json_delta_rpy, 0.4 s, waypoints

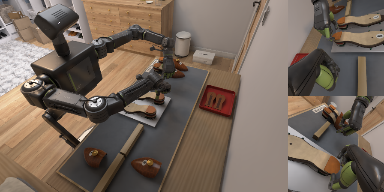R 473 196 84, 0 -1 -100, 1 100 -1, 32, tips 16 15 108, 16 79 109, 7 44 74, -10 40 66, -21 39 59. L 429 358 89, -14 1 -99, -57 82 9, 0, tips 21 -44 81, 17 -48 125, 6 -43 74, -10 -40 67, -22 -39 60. Base. Camera 757 -474 775, -37 62 -69, 88 47 -5

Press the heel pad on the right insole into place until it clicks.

{"right": {"position": {"x": -2.7, "y": 0.8, "z": -4.0}, "rotation": {"roll": 5.7, "pitch": 0.3, "yaw": 0.0}, "thumb": {"thumb_x": -0.1, "thumb_y": -0.2, "thumb_z": 0.0}, "index": {"index_x": 0.0, "index_y": 0.1, "index_z": 0.0}, "middle": {"middle_x": 0.0, "middle_y": 0.0, "middle_z": -0.6}, "ring": {"ring_x": -0.1, "ring_y": 1.0, "ring_z": -0.5}, "little": {"little_x": -0.5, "little_y": 0.4, "little_z": -0.1}}, "left": {"thumb": {"thumb_x": 0.1, "thumb_y": 0.1, "thumb_z": 1.0}, "index": {"index_x": 0.0, "index_y": -0.9, "index_z": 0.4}, "middle": {"middle_x": 0.1, "middle_y": -0.6, "middle_z": 0.7}, "ring": {"ring_x": 0.0, "ring_y": -0.1, "ring_z": 0.1}, "little": {"little_x": 0.1, "little_y": 0.7, "little_z": 0.1}}, "base": {"forward": -0.1, "left": 0.5, "turn_left": 0.0}}
